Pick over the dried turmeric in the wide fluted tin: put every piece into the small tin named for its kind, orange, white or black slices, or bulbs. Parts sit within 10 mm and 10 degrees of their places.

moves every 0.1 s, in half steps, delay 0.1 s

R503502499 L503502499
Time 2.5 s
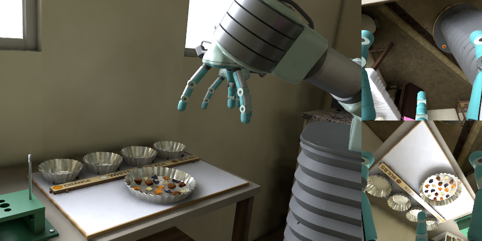C515 R543554520500600500455500411142t500418647i571541647m429541647e589506573 L524540440500600500545500589142t500582647i571459647m429459647e525499372

B500501497
B500504488
B501508476
B502512464
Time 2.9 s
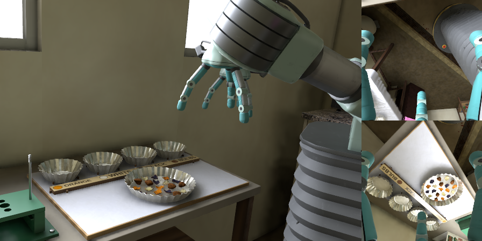C515 R545554522500600500452500412142t500418647i571541647m429541647e592506573 L523540442500600500548500588142t500582647i571459647m429459647e522499374

B503515454
B503518444
B504521435
R503500499 L503500499 B504523428
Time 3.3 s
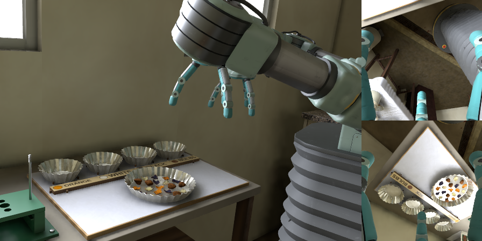C515 R550554529501600500441500419142t500418647i571541647m429541647e601506573 L518540452500600500559500581142t500582647i571459647m429459647e511499383

B505525423
B505526419
B505527418
B504526419
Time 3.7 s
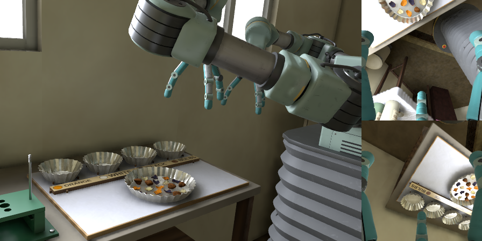C515 R562554539500600499424500435142t500418647i571541647m429541647e621506570 L514540472500600499575500566142t500582647i571459647m429459647e491499404

B504525421
B504524425
B504522431
B504520439
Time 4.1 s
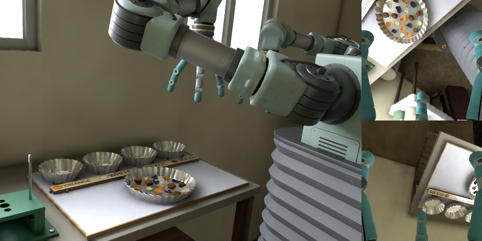C515 R576554545500600499412500453142t500418647i571541647m429541647e641506562 L514540490500600500588500547142t500582647i571459647m429459647e476499430

B503517448
B503513459
B502509470
B501506482
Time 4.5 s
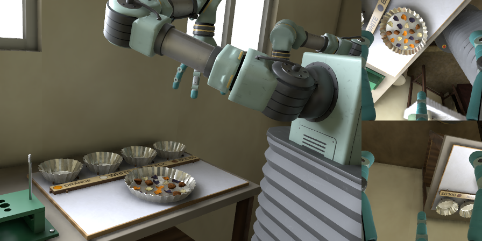C515 R585554547500600499406500466142t500418647i571541647m429541647e652506554 L515540501500600500594500534142t500582647i571459647m429459647e470499449

hold
hold
hold
hold
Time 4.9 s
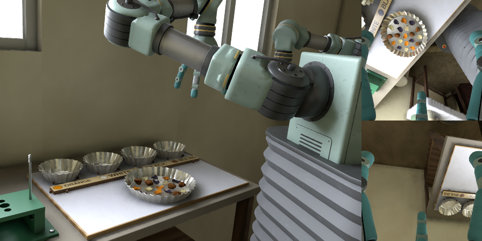C515 R586554547500600499405500468142t500418647i571541647m429541647e654506552 L516539503500600500595500532142t500582647i571459647m429459647e469499453

hold
hold
L498506496500502500500t500494500i495503500m505503500
L493512496500504500500t500488500i489506500m511506500
L489524496500506500500t500488500i490506500m510506500
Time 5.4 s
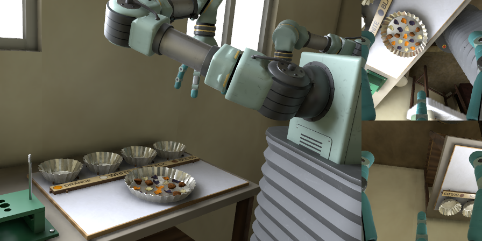C515 R586554547500600499405500468142t500418647i571541647m429541647e654506552 L516540503500600500595500532141t500579647i568461647m432461647e469499453

L481534496500506500500t500491500i491505500m509505500
L477548496500506500500t500494500i490506500m509506500
L470558496500506500500t500495500i490506500m510506500
L465570496500506500500t500495500i491506500m510506500
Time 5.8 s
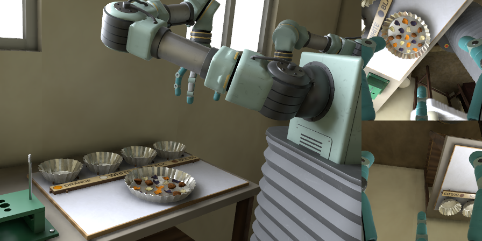C515 R586554547500600499405500468142t500418647i571541647m429541647e654506552 L513546503500600500596500529113t500566647i555468647m444468647e467502451

L461576496500506500500t500493500i496502500m504502500
L461582496502506501500t500493500i496502500m504502500
L459582495503506499500t500492500
L461580496502506501500t500496500i489506499m511506499
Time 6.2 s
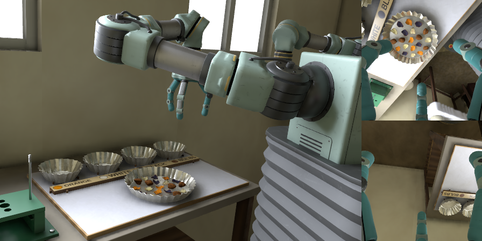C515 R586554547500600499405500468142t500418647i571541647m429541647e654506552 L507558503500600500597500525097t500558647i549472647m451472647e465509447

L461576496500506500500t500501500i499501500m501501500
L465570496500506500500t500500499i498501500m503501500
L469562498500506500500t500498500i504498500m496498500
L474552497502506501500
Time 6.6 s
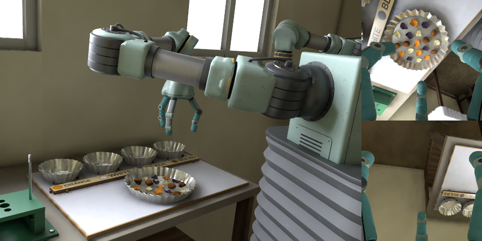C515 R586554547500600499405500468142t500418647i571541647m429541647e654506552 L501571502500600500598500522090t500556647i544474647m456474647e463515443

L479542497502506501500
L484530495502506501500
L490520497500506500500
L493512496
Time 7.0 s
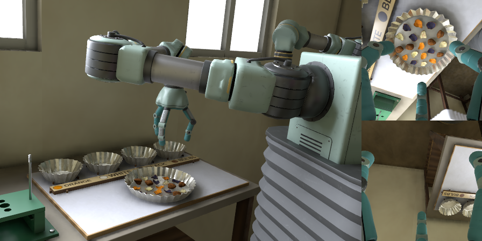C515 R586554547500600499405500468142t500418647i571541647m429541647e654506552 L497577502499600500598501518091t500554647i546473646m454473646e462519441

L497506498
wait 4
L498502496
L499504495
hold
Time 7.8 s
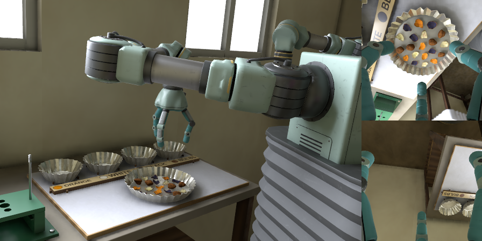C515 R586554547500600499405500468142t500418647i571541647m429541647e654506552 L497578502499600500599501517091t500554647i546473646m454473646e462519441

hold
hold
L499502497501502498500t500496500i496502500m504502500
L499506495t500488500i489506500m511506500
L500510493
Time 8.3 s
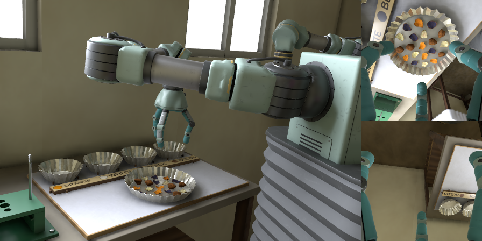C515 R586554547500600499405500468142t500418647i571541647m429541647e654506552 L497578502500600500599500517090t500553647i546474646m454474646e462520440

L500514488t500489500i490506500m510506500
L502518485t500488500i490506500m510506500
L503522483t500487500i490506500m510506500
L503526479t500487500i490506500m510506500
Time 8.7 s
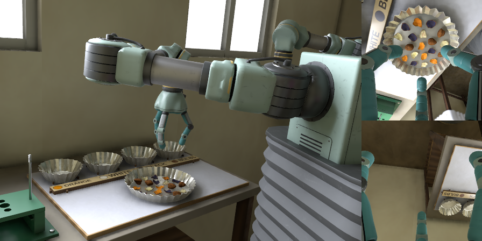C515 R586554547500600499405500468142t500418647i571541647m429541647e654506552 L497580501500600500599500516062t500539647i534480647m466481647e462520439

L504530477t500487500i490506500m510506500
L503534474t500494500i490506500m510506500
L505538471500502500500t500494500i495503500m505502500
L505540471t500496500i495503500m505503500
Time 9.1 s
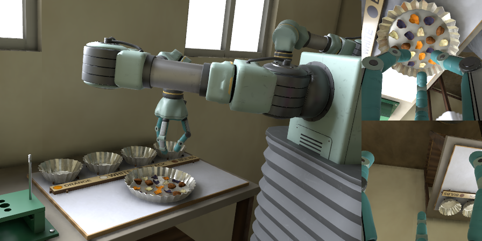C515 R586554547500600499405500468142t500418647i571541647m429541647e654506552 L498584497500600500599500516033t500523647i522487647m478487647e461523437

L506542469t500495498i496502498m504502498
L505540471t500490496i489506495m512507495
L505538471t500499500i499501500m501501500
L505534475t500502501
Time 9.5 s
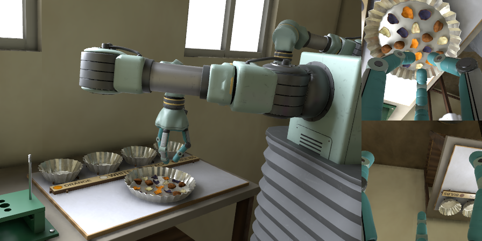C515 R586554547500600499405500468142t500418647i571541647m429541647e654506552 L499591493500600500599500515019t500517645i516491645m485491645e461525433

L504530477
L502526480
L501522482
L502520485
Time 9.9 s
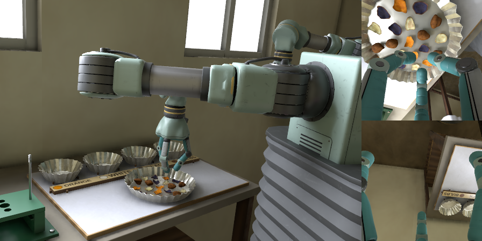C515 R586554547500600499405500468142t500418647i571541647m429541647e654506552 L500596489500600500599500515022t500519646i517491646m483491646e461527431

L503516488500502500500
L501512491
L500508493
L499506495
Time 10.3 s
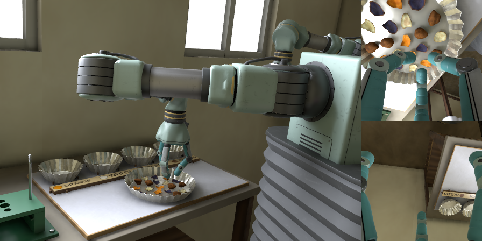C515 R586554547500600499405500468142t500418647i571541647m429541647e654506552 L500599487500600500599500515022t500519646i517491646m483491646e461528430

hold
hold
hold
L499522497500506500500t500501500i501499500
L500544496500512500500
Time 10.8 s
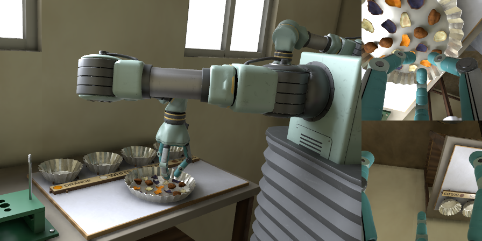C515 R586554547500600499405500468142t500418647i571541647m429541647e654506552 L500599487500600500599500514022t500519646i517491646m483491646e461528429

L500564496500516500500
L501568498501512498500
L501554498503508499500
L499538497
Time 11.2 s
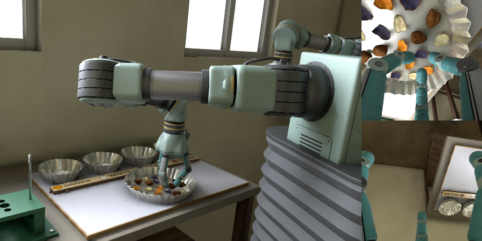C515 R586554547500600499405500468142t500418647i571541647m429541647e654506552 L501607487500600500600500507024t500520646i518490646m483491646e461531431

L499520497
L499510497500500500500
hold
hold
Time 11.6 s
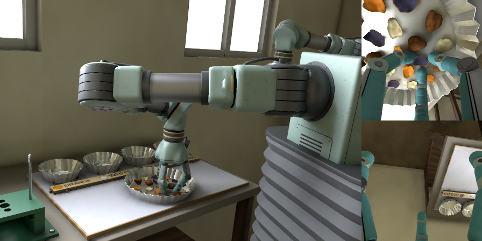C515 R586554547500600499405500468142t500418647i571541647m429541647e654506552 L501612487500600500600500506024t500520646i518490646m483490646e461533431

Lt500497500i497502500m503502500
Lt500496500
Li497502500m504502500
Lt500496500i497502500m504502500
Lt500496500i497502500
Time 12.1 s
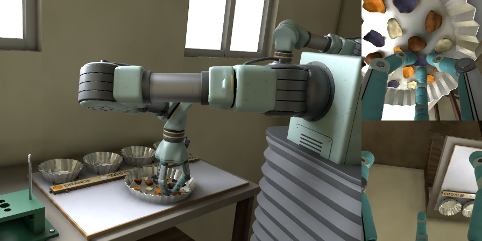C515 R586554547500600499405500468142t500418647i571541647m429541647e654506552 L501612487500600500600500506018t500517646i515491646m486492646e461533431

Lt500499499i498501499m502501499
Lt500497498i494503497m505503497
Lt500496497i494504496m506504496
L498504496t500495498i494503497
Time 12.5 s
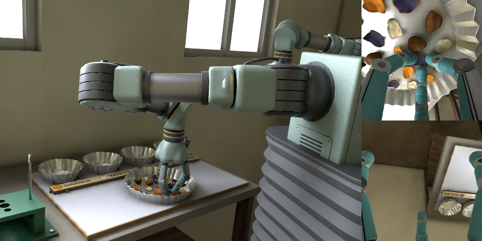C515 R586554547500600499405500468142t500418647i571541647m429541647e654506552 L501612487500600500600500506015t500516646i514492646m487492646e461533431

L498490496m505503498
L497474501
L491450516503494499500i496502499m504502499
L483432537505490499500m504502498
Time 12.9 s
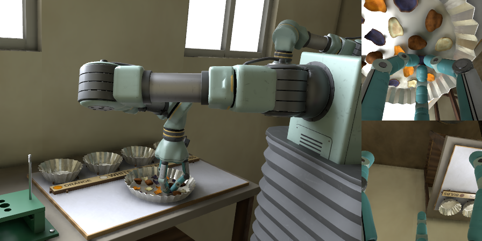C515 R586554547500600499405500468142t500418647i571541647m429541647e654506552 L501610487500600500600500506008t500512645i511494644m490494645e461533431

L469438570506486497500t500499500i497502499m503501499e500472532
L456456599507486495500t500499500i499501499m502500499e504480558
L446480621507486495500e508488578
L444494629509484496500
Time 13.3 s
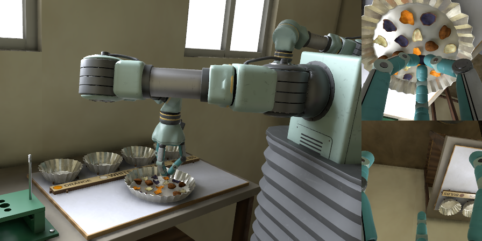C515 R586554547500600499405500468142t500418647i571541647m429541647e654506552 L496600497501600503599498512008t500513645i511494645m490495645e461529434

L443498634509484496500
L444500632509484496500i498501499
L443502631509486496500i497501499m502501499
L443504631509484496500t500498499i496502498m503502498
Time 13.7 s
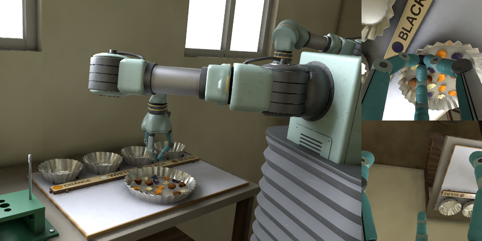C515 R586554547500600499405500468142t500418647i571541647m429541647e654506552 L487599520504600508598495521008t500512645i511494645m490494645e463529448

L444510629508484498500
L446520621508484498500
L457540598509486496500
L468558567509486496500
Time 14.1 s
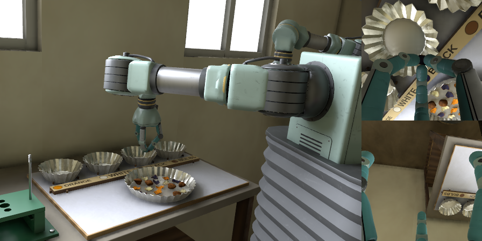C515 R586554547500600499405500468142t500418647i571541647m429541647e654506552 L478600542505599512595491530008t500512645i511494645m490495644e469531465

L483560534506490497500
L491550511
L497530501
L499516497
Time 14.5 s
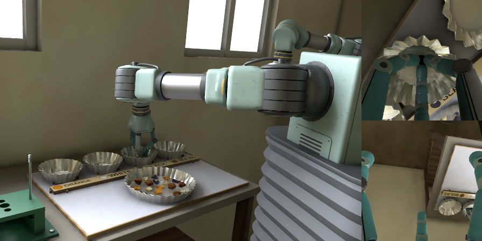C515 R586554547500600499405500468142t500418647i571541647m429541647e654506552 L474609551507598516593488535008t500512645i511494645m490495644e473537472

hold
hold
hold
L499500495t500499499i497501499m502501499
L499498495t500502500i500499500m499499500
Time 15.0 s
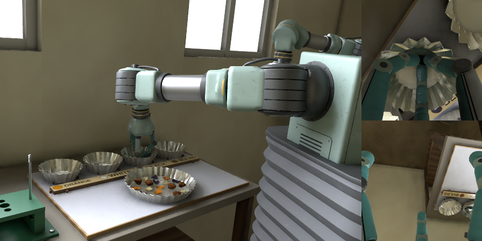C515 R586554547500600499405500468142t500418647i571541647m429541647e654506552 L474611551506598516593488535008t500512645i511494645m490495644e473538472

L499488495t500505501i504497502m495497502
L500476493t500506502i506496502m493496502
L501456482499506502500
L506444466495512504500t500503501
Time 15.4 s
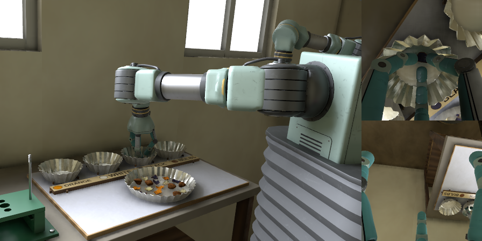C515 R586554547500600499405500468142t500418647i571541647m429541647e654506552 L474608551506598516593488535018t500517646i515491646m486492646e473537471

L513448434493518505500
L521460404493518505500
L524480382493518505500
L528492373493520505500
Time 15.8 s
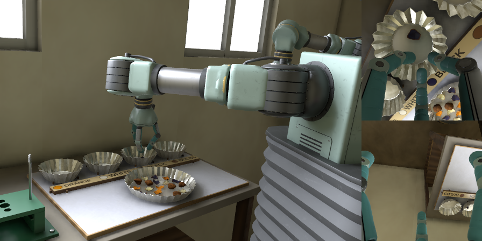C515 R586554547500600499405500468142t500418647i571541647m429541647e654506552 L476600540505599513596492527022t500519647i517490647m483491646e468531464

L527500370493520505500
L529502371491520504500
L528502373491520504500
L526502379492520502500
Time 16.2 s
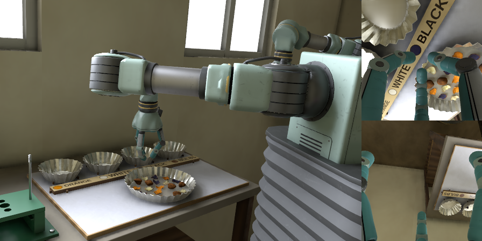C515 R586554547500600499405500468142t500418647i571541647m429541647e654506552 L481599518502600508599496515022t500519647i517490647m483491646e463528447

L523502393492520502500
L517502411492518502500
L512502435492518502500
L509502457492518502500
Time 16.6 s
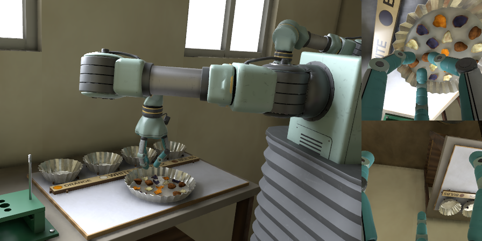C515 R586554547500600499405500468142t500418647i571541647m429541647e654506552 L485599501501600503600499504022t500519647i517490647m483491646e461528434

L505502475495514501500
hold
hold
hold
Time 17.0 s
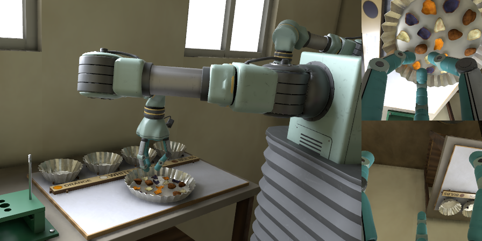C515 R586554547500600499405500468142t500418647i571541647m429541647e654506552 L486599497500600500600500497022t500519647i517490647m483491646e461527431

L499524497t500503500i502499500m497498500
L500544496
L499564495i502499500
L498566496
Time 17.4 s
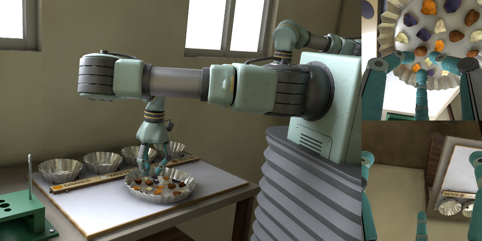C515 R586554547500600499405500468142t500418647i571541647m429541647e654506552 L486603496500600500600500497027t500522647i518489647m481489646e461528431

L499554497
L499538497
hold
L499510497
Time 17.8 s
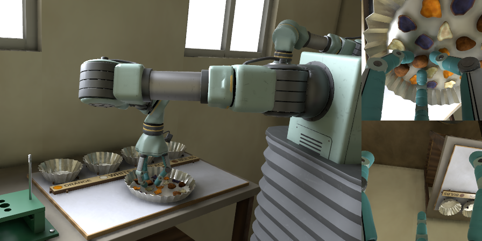C515 R586554547500600499405500468142t500418647i571541647m429541647e654506552 L486611496500600500600500497028t500522647i519489647m480489646e461532433

hold
hold
Lt500495500i496503500m504502500
hold
Lt500495500i496503500m504502500
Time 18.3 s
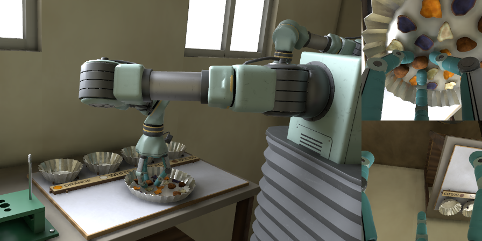C515 R586554547500600499405500468142t500418647i571541647m429541647e654506552 L486611496500600500600500497025t500520647i517490647m482489646e461532433

Lt500495500i496502500m504502500
Lt500499500i499500500m500501500
Lt500496498i495503498m504503498
Lt500494497i492505496m508505496
hold
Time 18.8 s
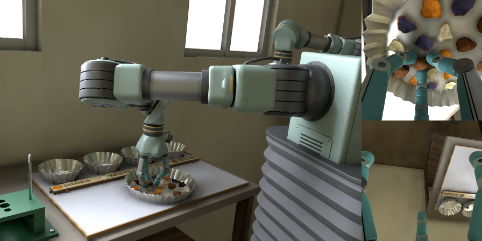C515 R586554547500600499405500468142t500418647i571541647m429541647e654506552 L486611497500600501600500497019t500517647i515492647m484491647e461532433

L499496497i493504496
L499484497m507504497
L500462507500496500500i493503497
L503440523503490499500
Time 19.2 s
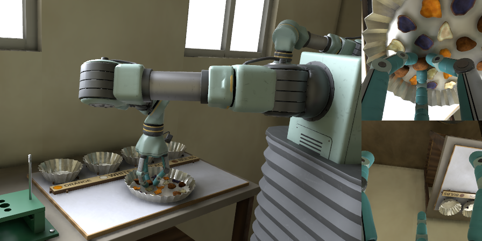C515 R586554547500600499405500468142t500418647i571541647m429541647e654506552 L486611496500600500600500497017t500516646i514492646m484491646e461532433

L509434552505484499500t500496498i495502498m506503497e502472545
L517448586506482497500e509478579
L522470614506480497500
L525486632506480497500
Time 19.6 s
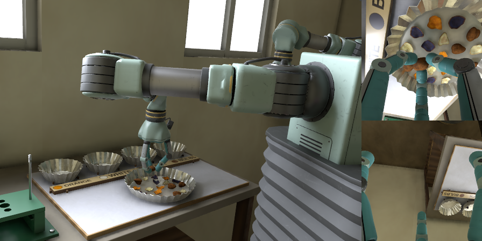C515 R586554547500600499405500468142t500418647i571541647m429541647e654506552 L487601504501600503600499504018t500516646i514492646m484491646e461528437

L527496636507480495500
L527500636507480495500
L527502636507480495500
L526502635507480495500t500495498i493503497m508504497
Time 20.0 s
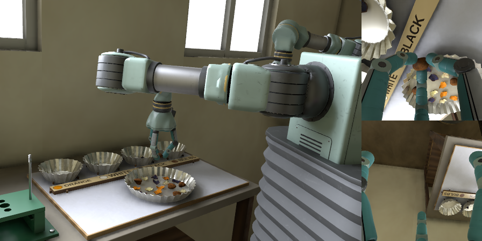C515 R586554547500600499405500468142t500418647i571541647m429541647e654506552 L492599527503600506599496516018t500516646i514492646m484491646e466528457

L526502635507480495500
L526500635507480495500
L527506633507480495500
L526514631507480495500
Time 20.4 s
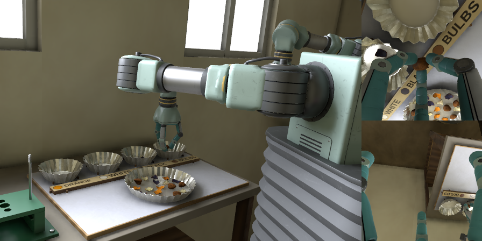C515 R586554547500600499405500468142t500418647i571541647m429541647e654506552 L496599550505599510596492527018t500516646i514492646m484491646e475530476

L522534610507480495500
L516552581507480495500
L508562546506484497500
L502556520
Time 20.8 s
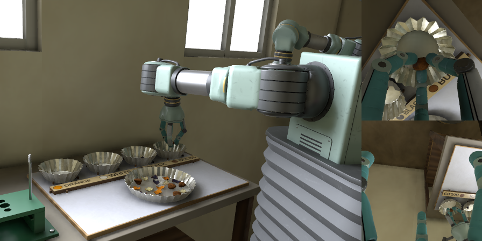C515 R586554547500600499405500468142t500418647i571541647m429541647e654506552 L500603571507599514592488538018t500516646i514492646m484491646e488535492

L500538504
hold
L499508497
hold
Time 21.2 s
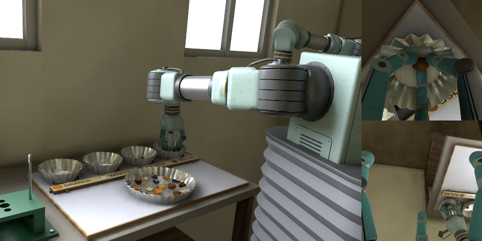C515 R586554547500600499405500468142t500418647i571541647m429541647e654506552 L501611574507599516590487541018t500516646i514492646m484491646e491540494

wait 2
L499502495t500498499i496501498m504502498
L497500494t500499500i499500500m501500500
L497494494t500502500i501499500m499499500
L499486495t500503500i502499500m498499500
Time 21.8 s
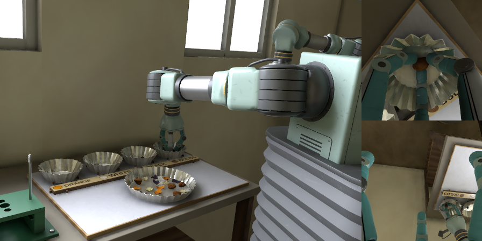C515 R586554547500600499405500468142t500418647i571541647m429541647e654506552 L500611573507598516590487541019t500517647i515492647m484490647e491540494

L500476496
L501468491
L499454474497502501500t500501500i501499500
L498446448496504502500i501499500
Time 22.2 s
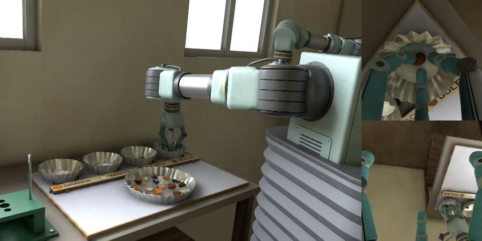C515 R586554547500600499405500468142t500418647i571541647m429541647e654506552 L500607573507598516590487541023t500519646i516491646m482490647e490538494

L496452412494504503500t500501500i501499500
L494472383494506503500
L491488363491506504500
L493496357491506504500
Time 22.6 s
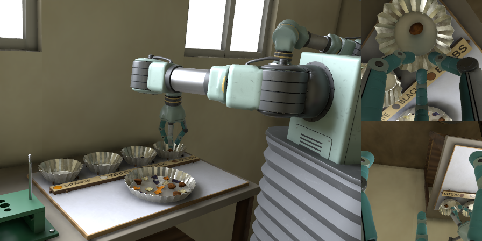C515 R586554547500600499405500468142t500418647i571541647m429541647e654506552 L500599559505599513592490539025t500520646i517490646m482490647e481532485

L493500357491506504500
L494502358492506502500
L493502360492506502500
L494502363492506502500
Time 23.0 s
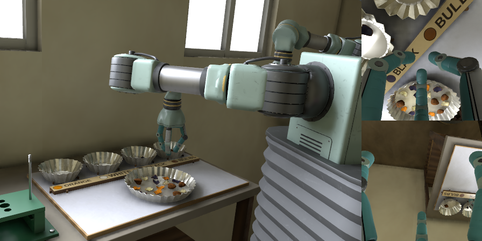C515 R586554547500600499405500468142t500418647i571541647m429541647e654506552 L499599535503600508593494536025t500520646i517490646m482490647e470529468

L495502377491506504500
L496502396491506504500
L496502424491506504500
L496504447492506502500
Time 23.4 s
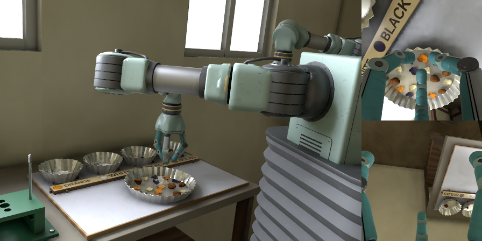C515 R586554547500600499405500468142t500418647i571541647m429541647e654506552 L498599515501600504594498533025t500520646i517490646m482490647e464528452

L498502471
hold
hold
hold
L499524497m501500500
